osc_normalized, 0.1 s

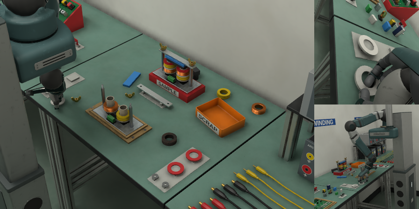R 209 231 0, 0 0 -100, 59 81 0, 1, tips 18 35 106, 19 57 107, 6 45 63. Base. Camera -419 -1095 1136, 50 60 -62, 76 -65 -1

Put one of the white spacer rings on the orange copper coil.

[0.000, 0.000, 0.016, 0.000, 0.000, 0.000, 1.00, 0.000, 0.000, 0.000, 0.000, 0.000, 0.000, 0.000, 0.000, 0.000, 0.000, 0.000, 0.000]
